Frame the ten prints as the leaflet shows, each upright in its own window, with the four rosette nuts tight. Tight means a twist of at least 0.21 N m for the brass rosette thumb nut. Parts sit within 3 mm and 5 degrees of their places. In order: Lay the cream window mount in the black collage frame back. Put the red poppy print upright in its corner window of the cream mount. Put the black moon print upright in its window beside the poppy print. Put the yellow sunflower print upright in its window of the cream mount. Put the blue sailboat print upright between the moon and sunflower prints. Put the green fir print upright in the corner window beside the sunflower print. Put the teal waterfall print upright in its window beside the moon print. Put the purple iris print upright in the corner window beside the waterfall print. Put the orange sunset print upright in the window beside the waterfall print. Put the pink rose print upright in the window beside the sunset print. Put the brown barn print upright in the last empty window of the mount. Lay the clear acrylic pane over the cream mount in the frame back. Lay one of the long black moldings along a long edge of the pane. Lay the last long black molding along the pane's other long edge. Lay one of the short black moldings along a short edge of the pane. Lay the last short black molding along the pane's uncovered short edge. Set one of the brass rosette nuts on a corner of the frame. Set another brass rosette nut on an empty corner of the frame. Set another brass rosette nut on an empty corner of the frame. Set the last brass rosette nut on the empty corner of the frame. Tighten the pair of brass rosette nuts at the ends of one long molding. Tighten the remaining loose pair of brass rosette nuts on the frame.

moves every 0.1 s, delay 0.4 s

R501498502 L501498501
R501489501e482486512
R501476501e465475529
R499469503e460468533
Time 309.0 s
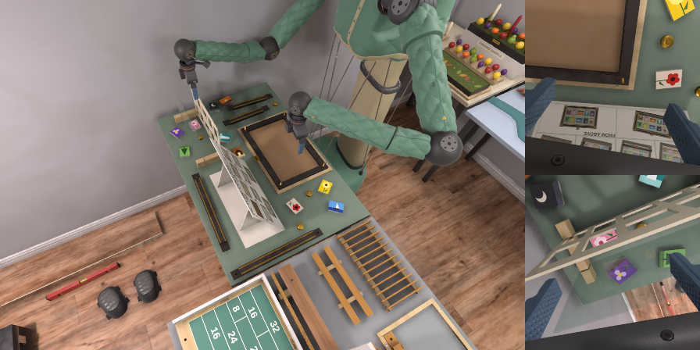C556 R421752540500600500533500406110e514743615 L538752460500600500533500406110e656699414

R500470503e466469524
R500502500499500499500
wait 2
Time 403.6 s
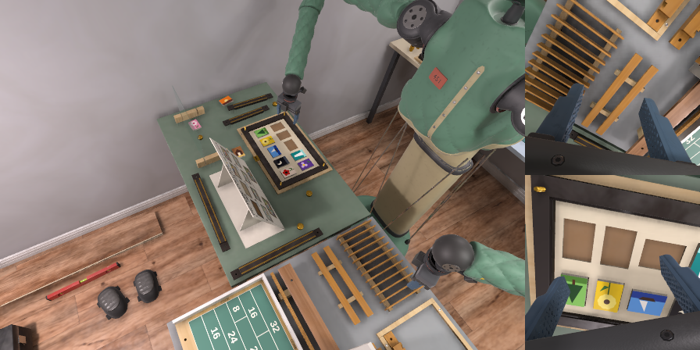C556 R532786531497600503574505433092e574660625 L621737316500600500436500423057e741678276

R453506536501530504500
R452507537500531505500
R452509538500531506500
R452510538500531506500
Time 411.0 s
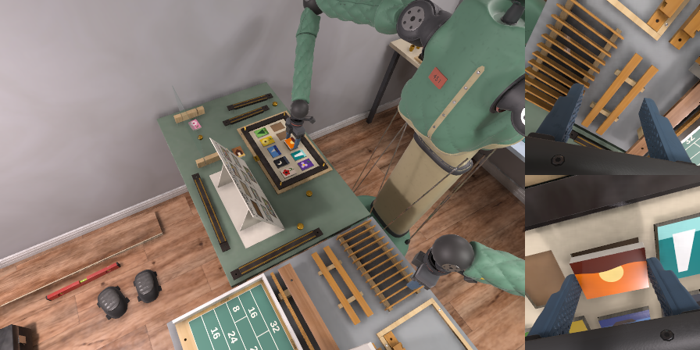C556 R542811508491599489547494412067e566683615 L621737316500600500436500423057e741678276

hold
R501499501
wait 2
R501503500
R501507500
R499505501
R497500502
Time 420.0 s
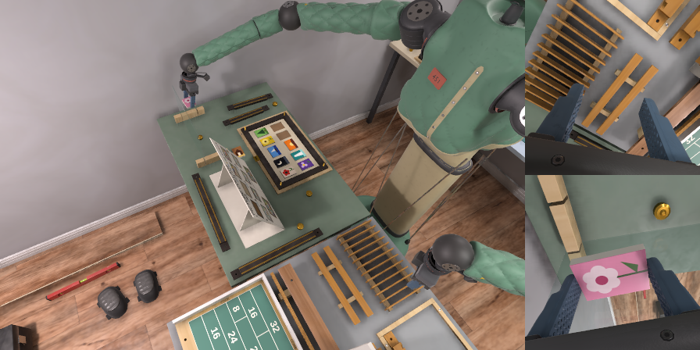C556 R411771544482598489553500415067e537684586 L621737316500600500436500423057e741678276

R562516491502479499500
R562521490502479499500
R562521490502478499500
R561521490502478499500
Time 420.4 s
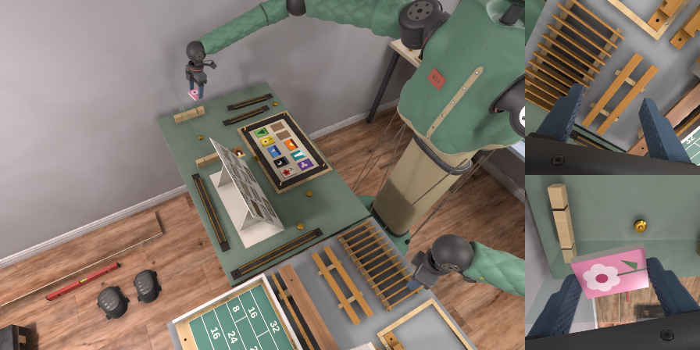C556 R429760541485598489570503429067e548673602 L621737316500600500436500423057e741677276

R561521490501479499500
R562521490501479500500
R563521491501479500500
R561521491501479499500
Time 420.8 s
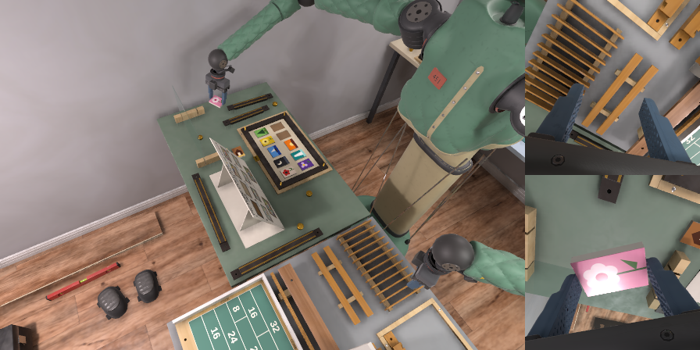C556 R451768538489599488587504451067e555670610 L621737316500600500436500423057e741678276

R561522491500479499500
R559523491500479500500
R559524491500479500500
R558524491500480500500
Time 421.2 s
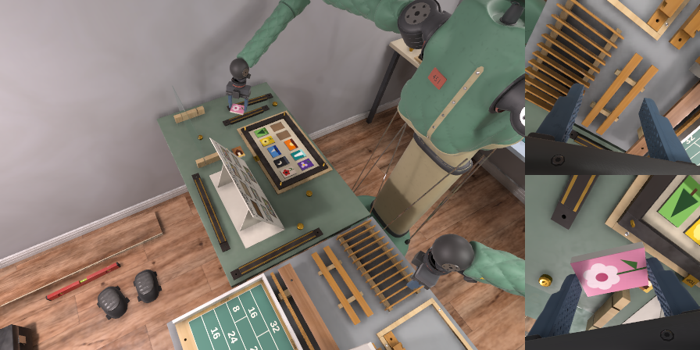C556 R477777534492599487598505479067e564666618 L621737316500600500436500423057e741678276

R560525491500480500500
R558525491500480500500
R556526491500480500500
R548530492499483500500
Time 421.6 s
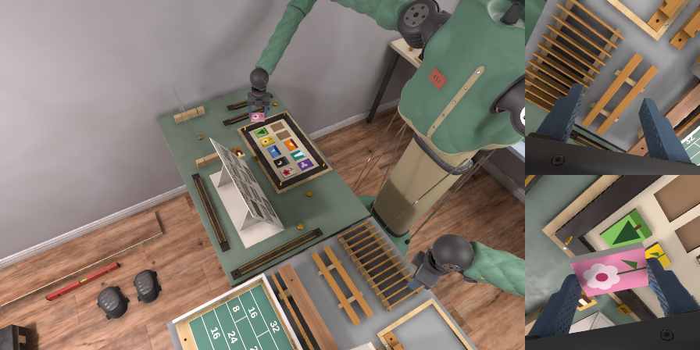C556 R501787531497599486599505510067e569664622 L621737316500600500436500423057e741678276

R540533494499487500500e493515493
R523528497499492500500
R507519499
R502511501
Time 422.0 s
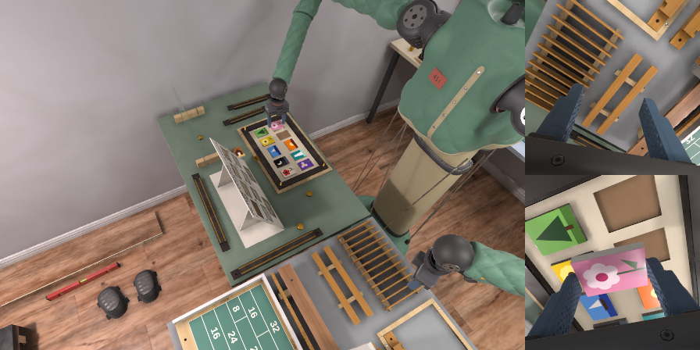C556 R525799527501599485592505538067e571665623 L621737316500600500436500423057e741678276

hold
hold
hold
hold
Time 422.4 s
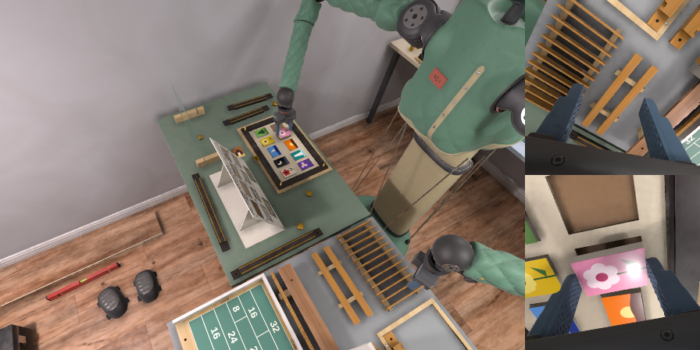C556 R533810526502599484588505547067e569670621 L621737316500600500436500423057e741678276

hold
R499499499
hold
hold
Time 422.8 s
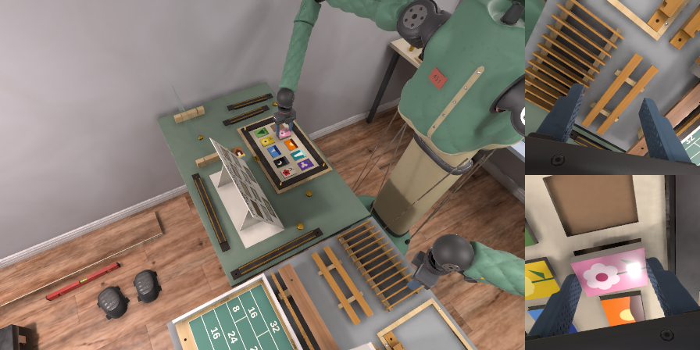C556 R533810526502599485588505547067e569671620 L621737316500600500436500423057e741678276

R500499500
hold
hold
R502502500498500498500
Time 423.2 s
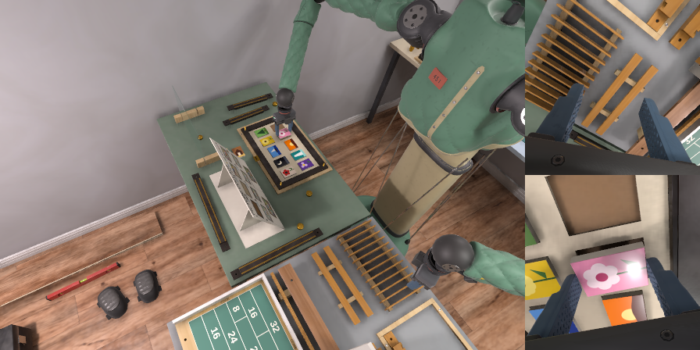C556 R532811526502599485588505547067e568671620 L621737316500600500436500423057e741678276

R502504501495500497500
R503503500
R505500499498500499500
R504500499498500496500
R501502501496500493500
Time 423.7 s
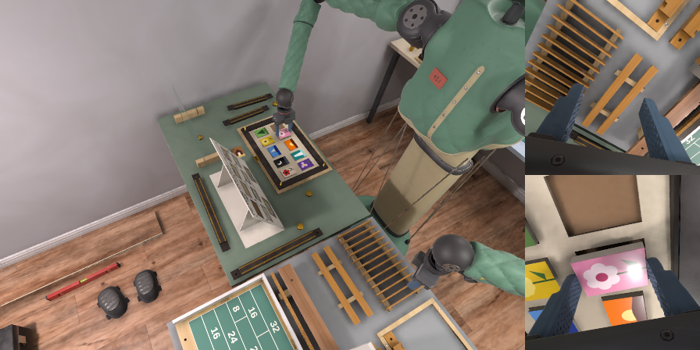C556 R532812526504598483588505547067e568672620 L621737316500600500436500423057e741678276

R499502501497500494500
R498500500
hold
hold
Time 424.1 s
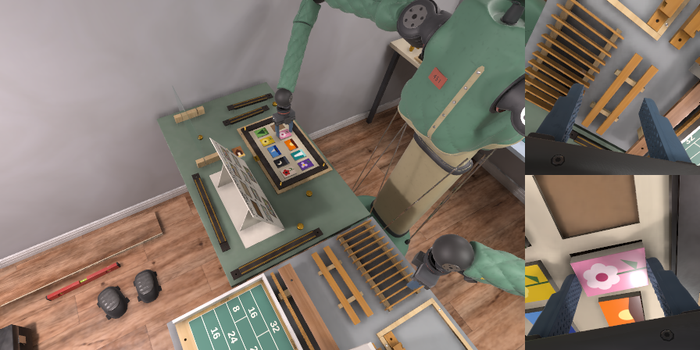C556 R533813526509597478588503547067e568672620 L621737316500600500436500423057e741678276

hold
hold
hold
R502499501
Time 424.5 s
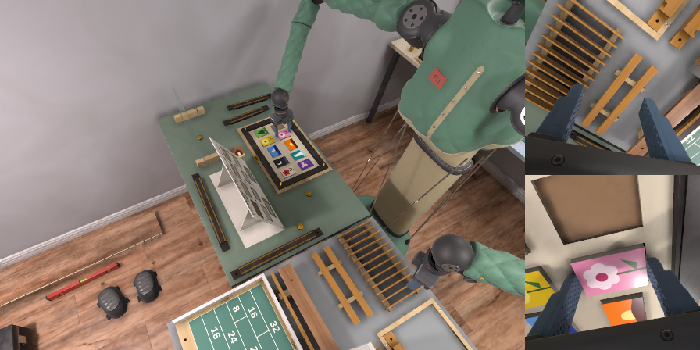C556 R533813526512596476588500547067e568672619 L621737316500600500436500423057e741678276

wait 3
R501498500500500500510
R501498500500500500507
hold
R501499500
R501494500
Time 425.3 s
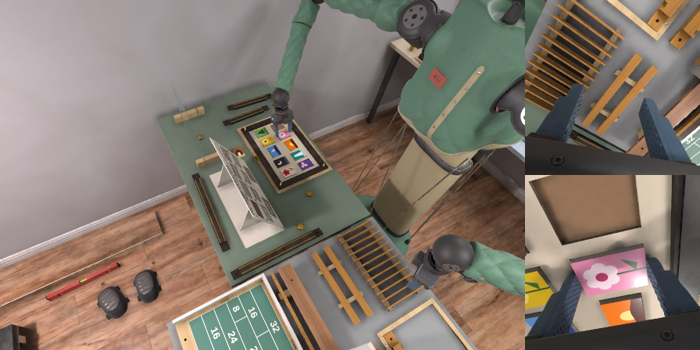C556 R533813526512596476588500547067e568672620 L621737316500600500436500423057e741678276

R501486500
R493475496501500501500
R479467489502500502500
R464467481504499502482
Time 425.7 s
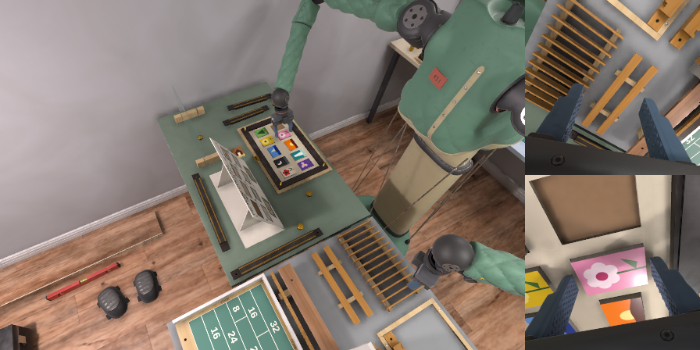C556 R533813526513596476588500547074e568672620 L621737316500600500436500423057e741678276

R452475475506500502500
R445483472507500503500
R442488471507500504500e468523469
R440492470507500504500
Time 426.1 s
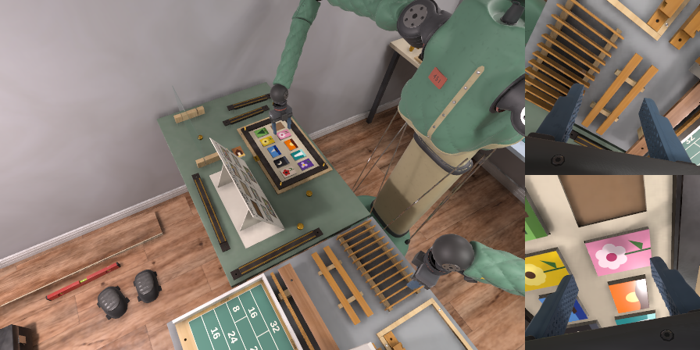C556 R529804524511597478588501547074e568669621 L621737316500600500436500423057e741678276

R441497471507499504500
R443501471507499504500
R444503472507500505500
R454508477505500504500
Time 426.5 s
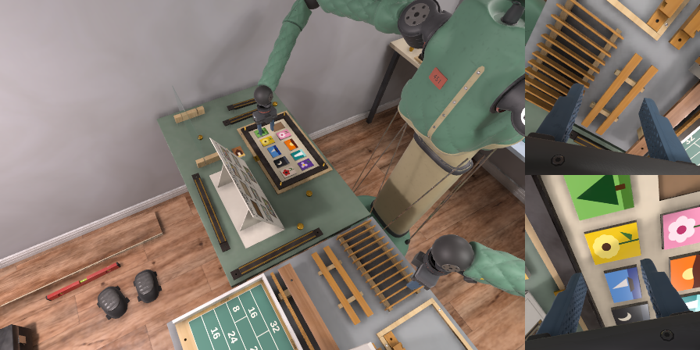C556 R506796513508599487588500547056e559676612 L621737316500600500436500423057e741679276

R471515485503500503500
R487515494502500502500
R497508499
hold
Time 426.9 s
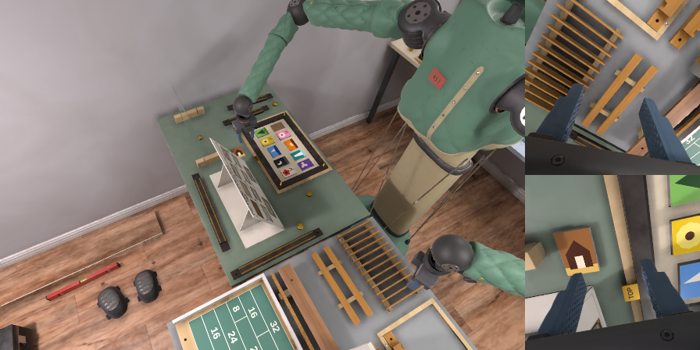C556 R481797501502600497588499547056e546686596 L621737316500600500436500423057e741678276

hold
hold
hold
hold
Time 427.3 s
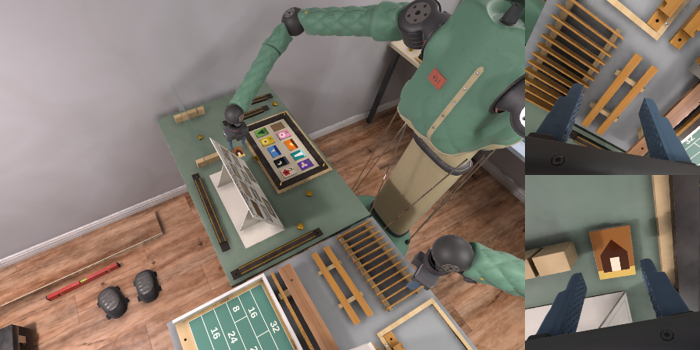C556 R473802496500600500588500548056e541692588 L621737316500600500436500423057e741677276

R500499501
hold
hold
hold
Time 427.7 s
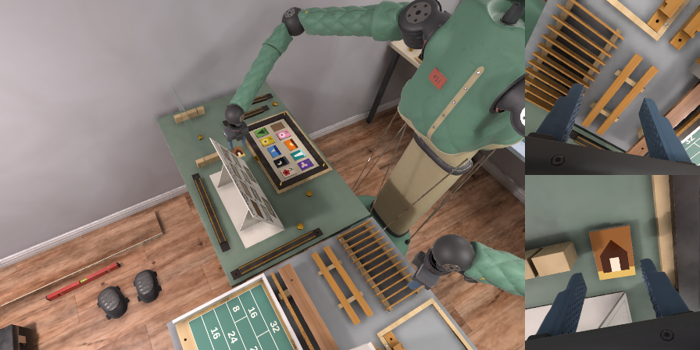C556 R473802496500600500588500548056e541692587 L621737316500600500436500423057e741678276

R501510501500502500500e495504491
R502522501500504500500
R502527500500504500500
R502525501500503500500
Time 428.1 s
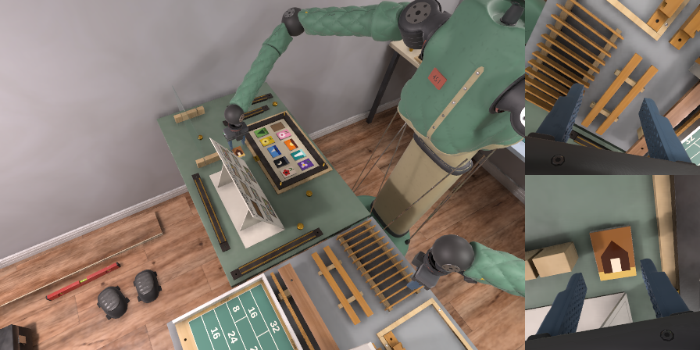C556 R473802496500600500588500548056e541692588 L621737316500600500436500423057e741678276

R502518500500502500500
R502513501500501500489
R501505500
R501500500
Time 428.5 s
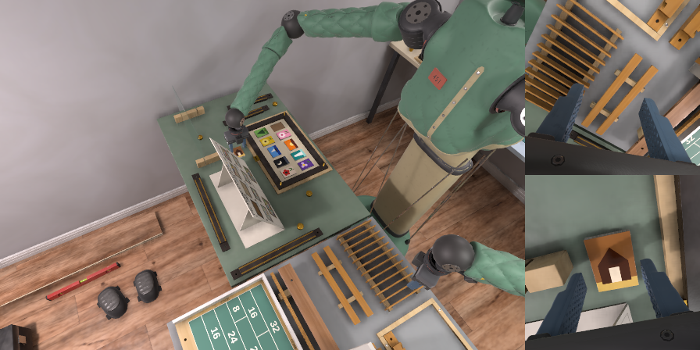C556 R473810496500600500590500544056e541695585 L621737316500600500436500423057e741678276

hold
hold
R501499500500500500495
hold
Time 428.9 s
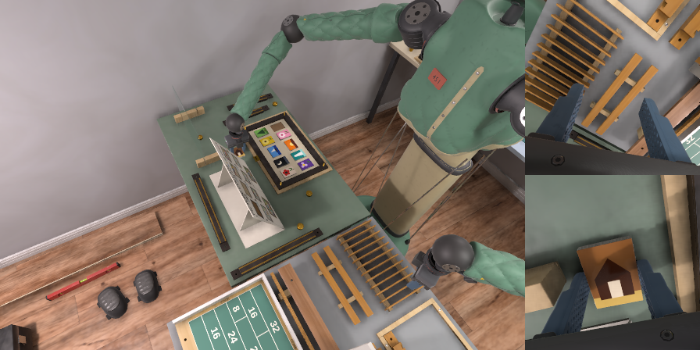C556 R473816496500600500591500542049e541698583 L621737316500600500436500423057e741678276

hold
R501490501
R502480502500499500500
R510470509499491501500
R521466518499482501500
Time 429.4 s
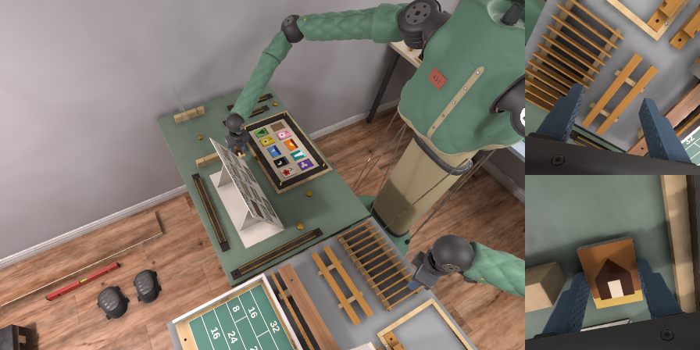C556 R473816496500600500591500542049e541698583 L621737316500600500436500423057e741678276

R534470530498471500500
R544480537498462500500
R548489541498458501500
R548492540498457501500
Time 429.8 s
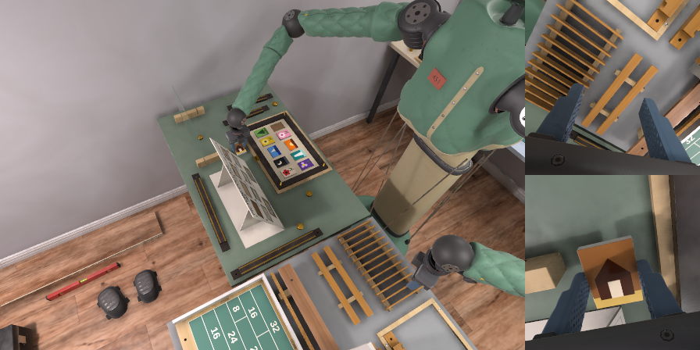C556 R476807499499600500587501550049e542694587 L621737315500600500436500423057e741678276

R547497540498457501500
R548500541498457502500
R548504540498458503500
R547508539498459503500
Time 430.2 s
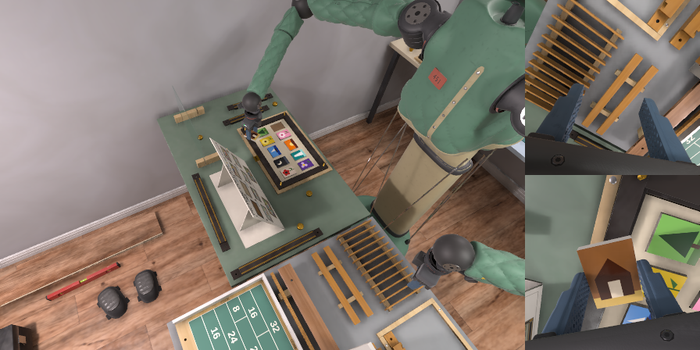C556 R496799516499600496540504591049e556678609 L621737316500600500436500423057e741678276

R542516534499463503500
R533522527499471502500
R518522515500484501500
R507518506500494500500
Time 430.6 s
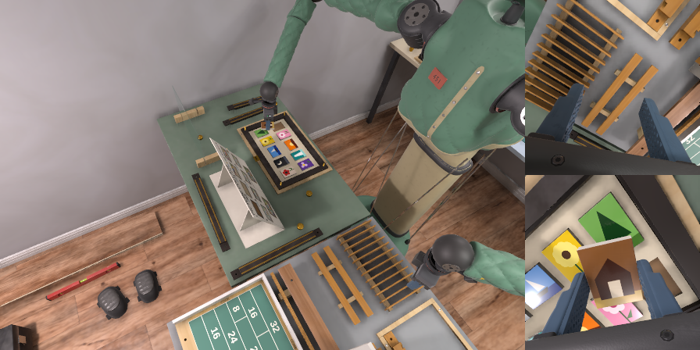C556 R513801531498600493487507599049e565669618 L621737316500600500436500423057e741678276

R501509499
hold
hold
hold
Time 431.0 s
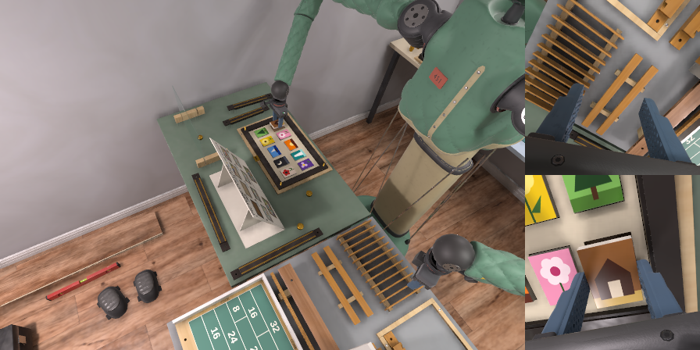C556 R524810541498600492454507588049e571666623 L621737316500600500436500423057e741678276

hold
hold
hold
hold
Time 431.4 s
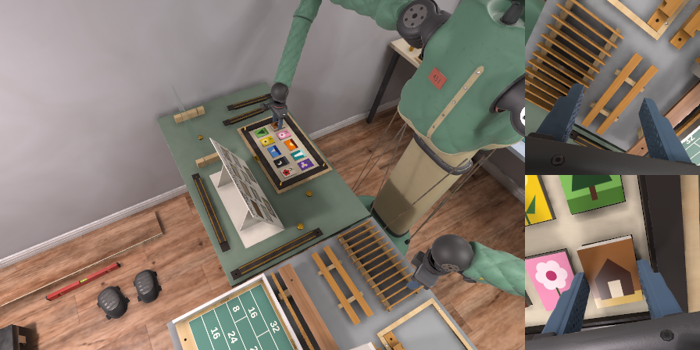C556 R524811541499600492454507588049e570667622 L621737316500600500436500423057e741678276

hold
hold
hold
R502502500
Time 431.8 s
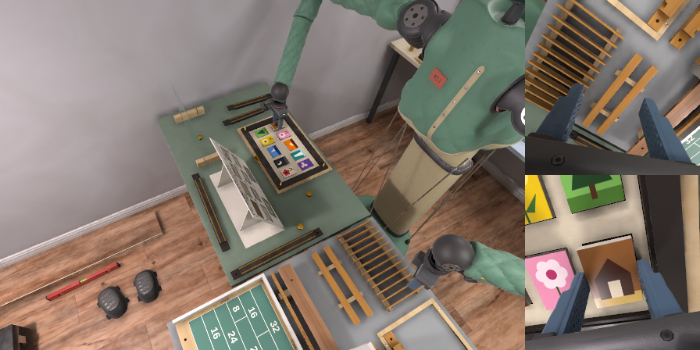C556 R525811541499600492454507588049e570667622 L621737316500600500436500423057e741678276

R502506500500501500500
R503504502
R503500504501500500500
R502500503505500500500e493503495
R501502500508500499500
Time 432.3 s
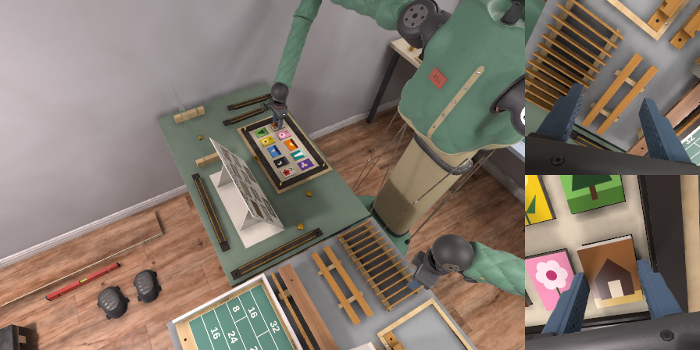C556 R525812541499600492454507588049e570667622 L621737316500600500436500423057e741678276

R500501498507500499500
R501500497
hold
R501499500
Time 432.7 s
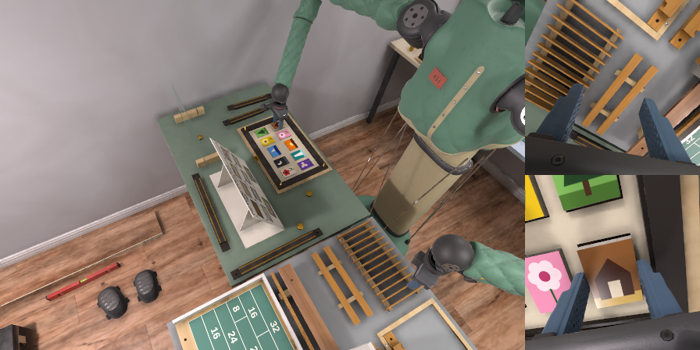C556 R525814542499600494454505589049e569668621 L621737316500600500436500423057e741678276

hold
hold
R501499500500500500510
R501499500500500500507
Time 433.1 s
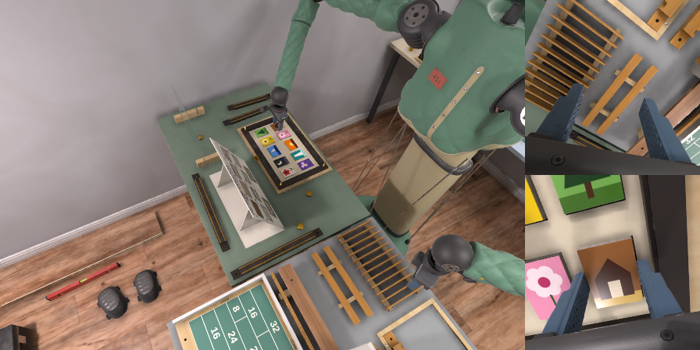C556 R525814541500600500454500589049e567670620 L621737316500600500436500423057e741678276

hold
hold
R501497500
R501489500
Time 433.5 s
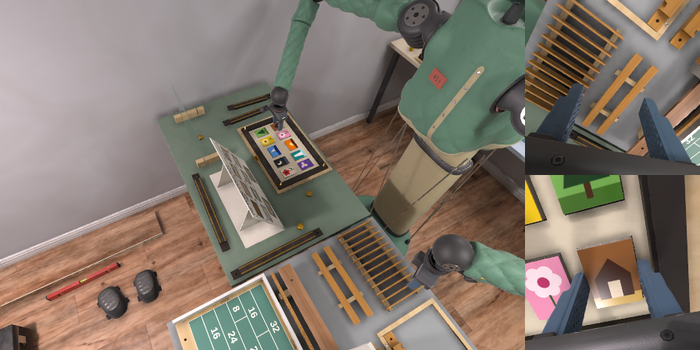C556 R525814541500600500454500589049e567670620 L621737316500600500436500423057e741678276

R500480499
R491467498500504500500
R479459495500509500483
R463460492500515500500
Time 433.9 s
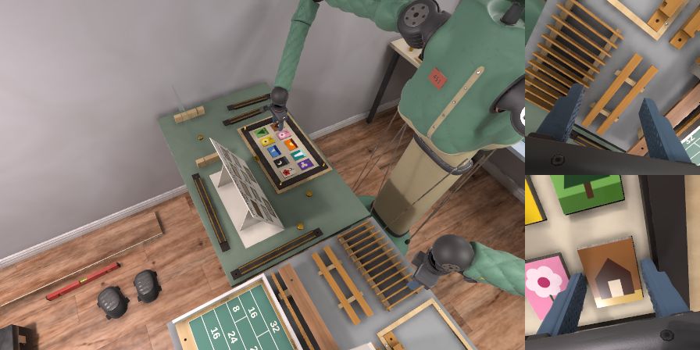C556 R525814541500600500454500589056e567670620 L621737316500600500436500423057e741678276

R454467489500519500500
R448469488500521500500
R446469487500522500500
R446468488500522500500
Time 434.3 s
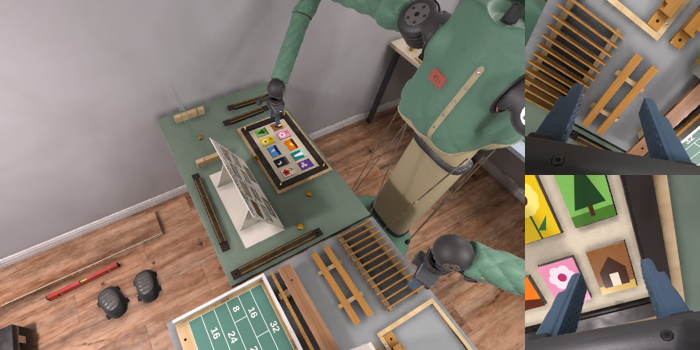C556 R518800540500600500463500593056e569665622 L621737316500600500436500423057e741678276

R447468488500522501500
R449469489500521501500e478508481
R448468488500521500500e475508478
R447468488500522500500e474509476
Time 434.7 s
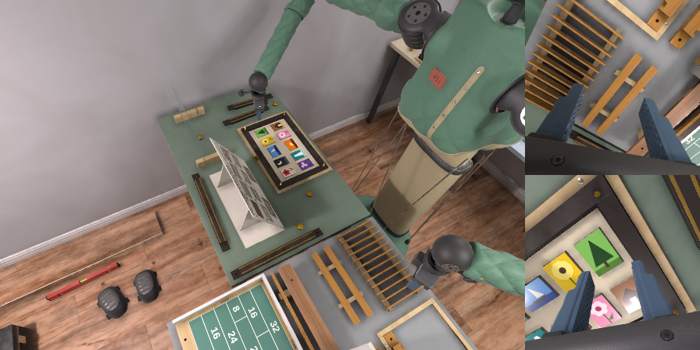C556 R496787534501600500493500600039e565666619 L621737316500600500436500423057e741679276

R448470488501521501500e473509474
R448469488501521501500e473510472
R449469489500521500500e472509470
R449469489500522500500
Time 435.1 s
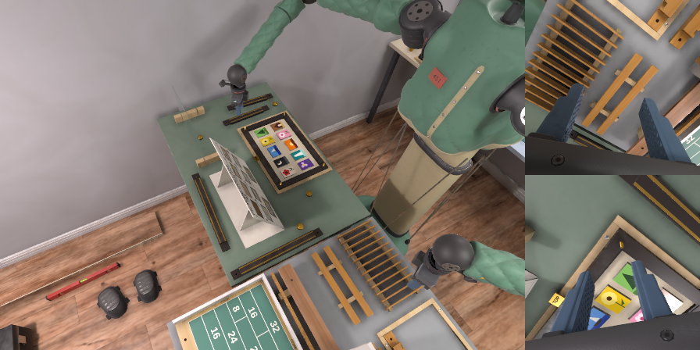C556 R473775529501600500524500597039e557668612 L621737316500600500436500423057e741678276

R447467488500522501500
R448468488501521501500
R447471488501522501500
R448485488500522501500
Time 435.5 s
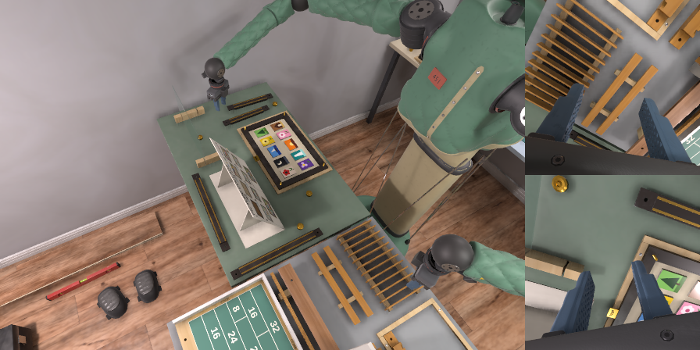C556 R451762524501600500553500585039e547671602 L621737316500600500436500423057e741678276

R452500489500520501500e468510447
R463512492501515501500e474510452
R477513495501510501500
R490510499
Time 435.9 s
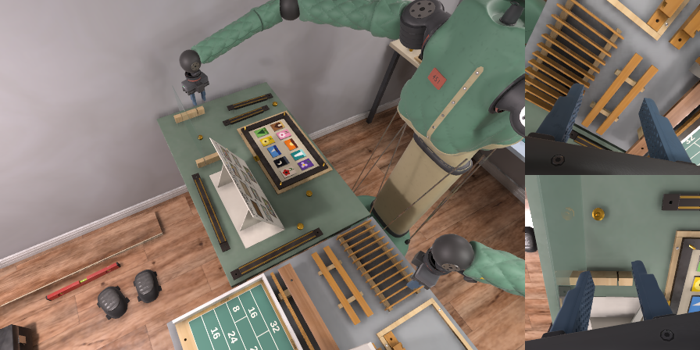C556 R428750519501600500577500563039e536673588 L621737316500600500436500423057e741678276

hold
hold
hold
R501499500
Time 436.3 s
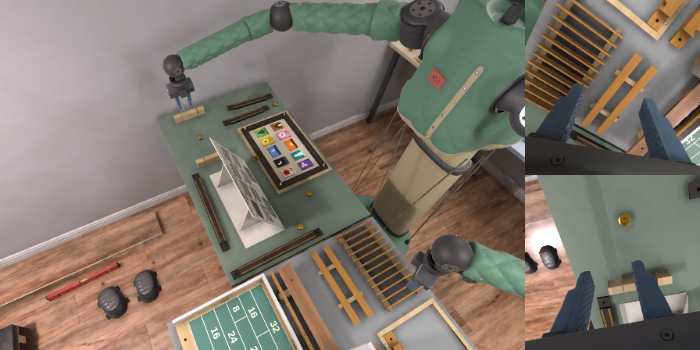C556 R413755516501600500589499546039e527677572 L620737316500600500436500423057e741677276

hold
R500500499
hold
hold
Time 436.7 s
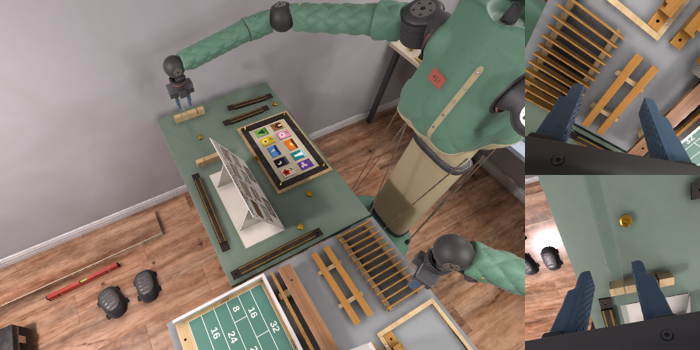C556 R414755516500600500588500547039e526677571 L621737316500600500436500423057e742677276

hold
R499507502
R497517502
R497522501
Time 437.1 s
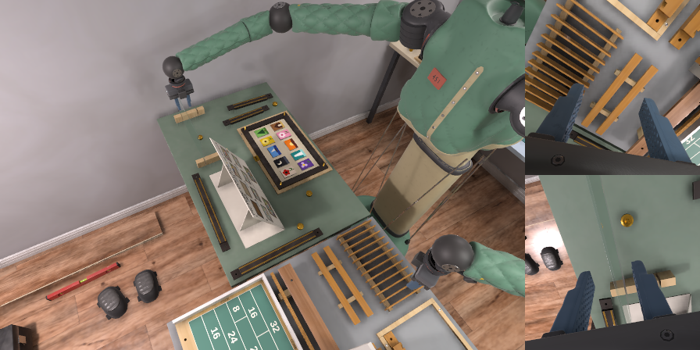C556 R413756516500600500588500547039e526677571 L621737316500600500436500423057e741677276

R497519500
R499515501
R501510501500500500461
hold
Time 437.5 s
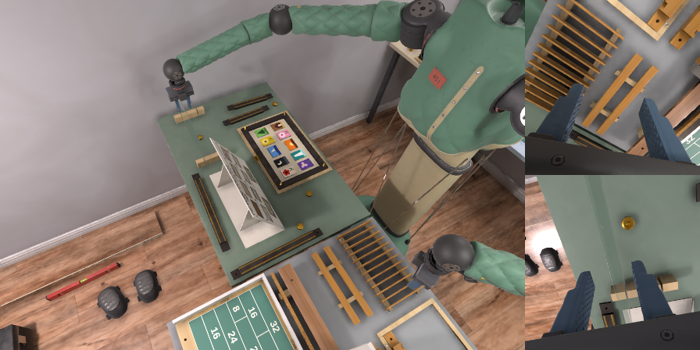C556 R412762516500600500588500547039e525680568 L621737316500600500436500423057e741677276

hold
hold
hold
hold
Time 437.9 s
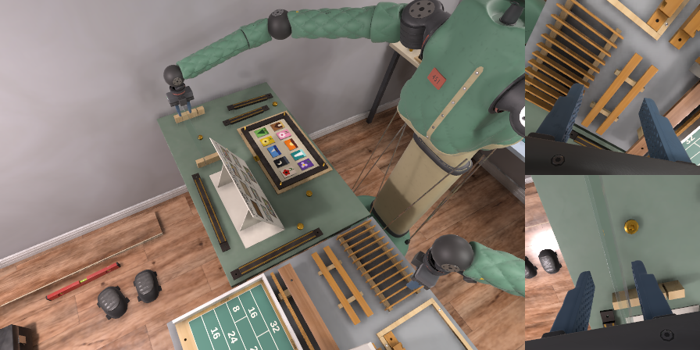C556 R411767517501600500588499547039e525682566 L621737316500600500436500423057e741677276

hold
hold
R502497499
hold
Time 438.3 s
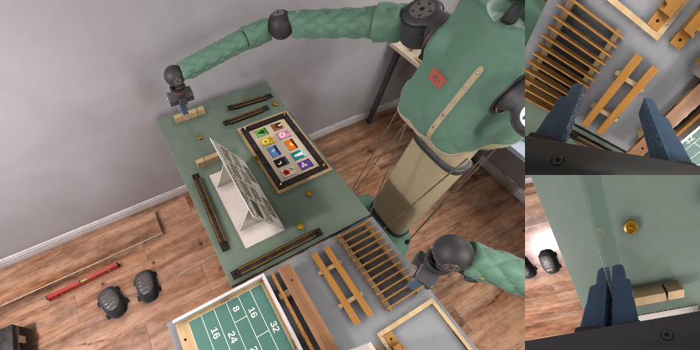C556 R411767517501600500588499547003e525682566 L621737316500600500436500423057e741677276

R502497500
hold
hold
R501484500
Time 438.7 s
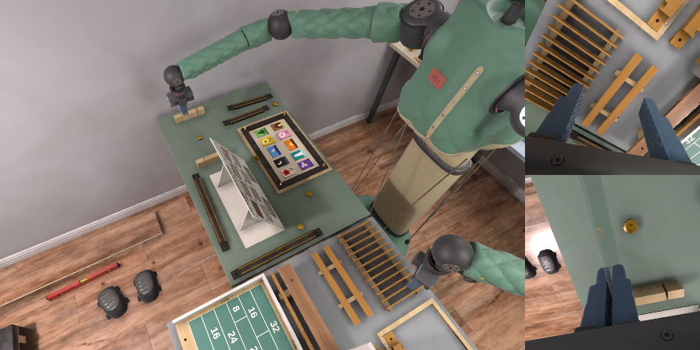C556 R411767517501600500588499547003e525682566 L621737316500600500436500423057e741677276

R501471500
R501461500
R504460502e497485502
R514462510e503485514
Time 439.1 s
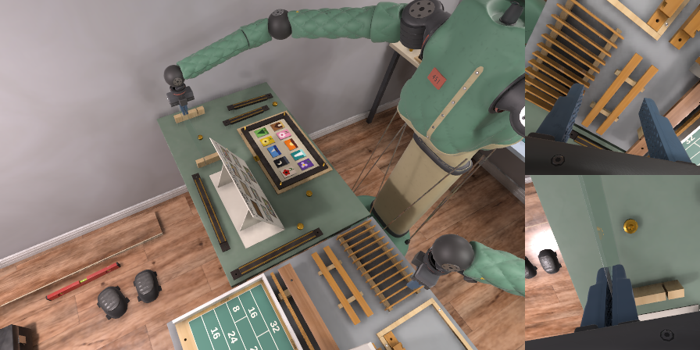C556 R412766517501600500588499547003e525682567 L621737316500600500436500423057e741677276

R525469519500501499500e510487524
R539480530501501498500e520490536
R548489535501500497500e525492540
R555494536501500496500e529491542
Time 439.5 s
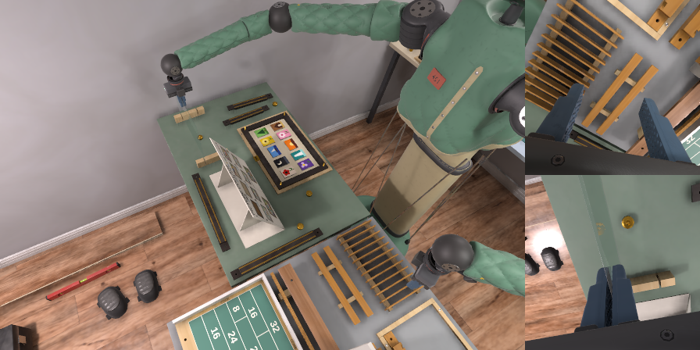C556 R412752517500600500588500547003e526677570 L621737316500600500436500423057e742677276

R557495533501500496500e529490539
R559496529502500496500e530488537
R561496525502500496500
R564496520502500496500
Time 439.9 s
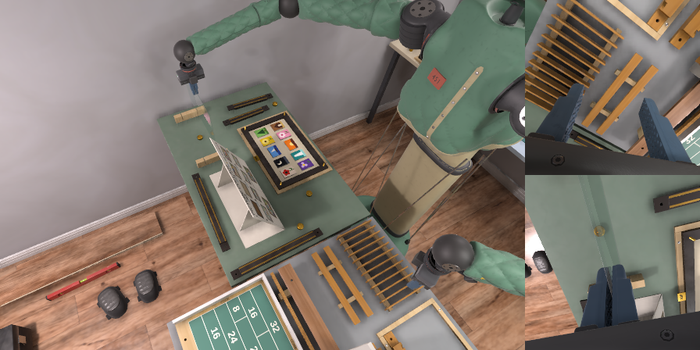C556 R429745530503600501589497546003e535671588 L621737316500600500436500423057e742677276

R564496515502500496500
R567498509502500495500
R566499503502501495500
R565501496502501495500
